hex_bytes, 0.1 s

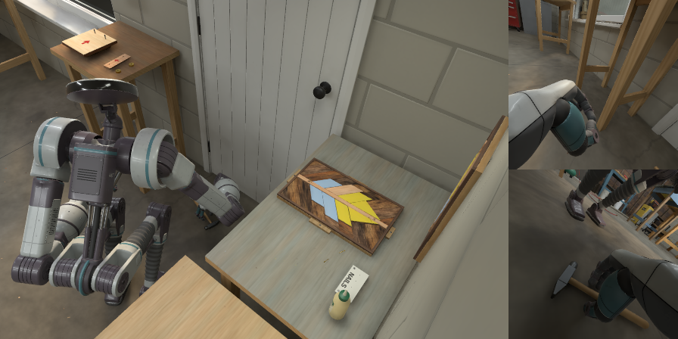R -239 1875 1379, -7 100 -4, -82 -8 -56, 39, tips 22 29 153, 33 88 155, 9 88 154. L -711 1566 1341, 57 70 42, 60 0 -80, 0, tips 24 -49 132, 28 -65 135, 9 -54 85. Base. Camera 1897, 2 73 69, 100 -3 0

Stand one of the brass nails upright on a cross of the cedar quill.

800800800800800800B8C8008227FF8007E08008007DF7FF800800800800800800FFF800800800800800800800800800800800800
